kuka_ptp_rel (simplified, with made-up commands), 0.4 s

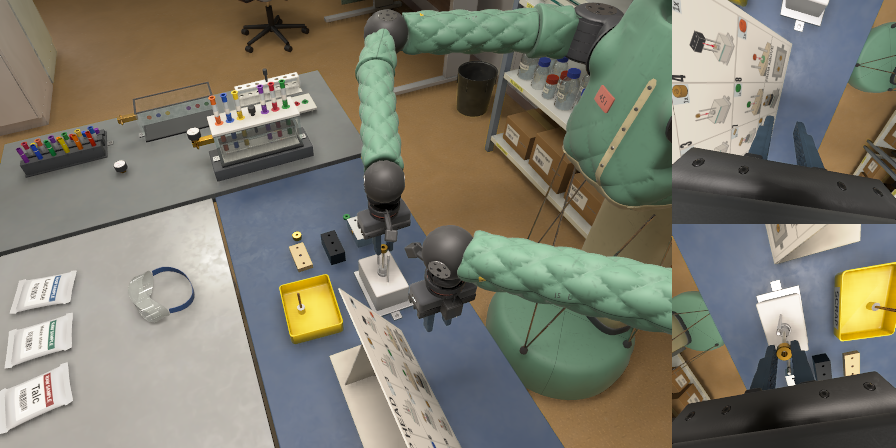R joints 95 19 -100 94 94 -81 -19, 768 89 976, 0 0 -100, 100 8 0, 20. L joints 117 56 -122 108 101 -76 -39, 748 349 1039, 0 0 -100, -100 -7 0, 29. Torso joints 678. Camera 1017 800 1863, -13 -67 -73, -96 26 -6

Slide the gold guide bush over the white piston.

R: PTP_REL {A1 -0.94, A2 -0.18, A3 -1.08, A4 -0.06, A5 -1.43, A6 1.18, A7 0.29}
R: GRIP(16.9)
L: PTP_REL {A1 0.23, A2 0.01, A3 0.10, A4 -0.04, A5 0.21, A6 -0.27, A7 -0.07}
SET_torso({t1 -3.8})
